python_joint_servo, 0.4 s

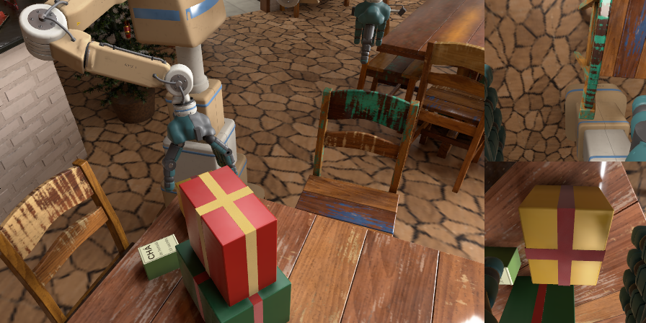R joints -33 74 121 47 -65 -19, 266 -546 944, 16 -19 -97, 70 71 -2, 150, tips 0 -90 180, 43 86 184, 14 86 184, -14 86 184, -43 86 184. L joints 51 14 59 16 -108 98, 653 242 1028, 0 0 -100, 0 -100 0, 156, tips 0 97 180, 43 -93 183, 14 -93 183, -14 -93 183, -43 -93 183. Torso joints 671. Camera 675 -1293 1636, -27 74 -62, 95 31 -5
right.servo_j([-0.583, 1.290, 2.107, 0.827, -1.130, -0.325])
right.gripper.move(0.150)
right.move_thumb(0.000, -0.090, 0.180)
right.move_index(0.043, 0.086, 0.184)
right.move_middle(0.014, 0.086, 0.184)
right.move_ring(-0.014, 0.086, 0.184)
right.move_little(-0.043, 0.086, 0.184)
left.servo_j([0.886, 0.241, 1.025, 0.277, -1.883, 1.707])
left.gripper.move(0.156)
left.move_thumb(0.000, 0.097, 0.180)
left.move_index(0.043, -0.093, 0.183)
left.move_middle(0.014, -0.093, 0.183)
left.move_ring(-0.014, -0.093, 0.183)
left.move_little(-0.043, -0.093, 0.183)
torso.move(0.671)

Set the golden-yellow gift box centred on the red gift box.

right.servo_j([-0.544, 1.188, 2.063, 0.785, -1.172, -0.399])
right.gripper.move(0.147)
right.move_thumb(0.000, -0.087, 0.180)
right.move_index(0.043, 0.084, 0.184)
right.move_middle(0.014, 0.084, 0.184)
right.move_ring(-0.014, 0.084, 0.184)
right.move_little(-0.043, 0.084, 0.184)
left.servo_j([0.885, 0.241, 1.027, 0.277, -1.884, 1.708])
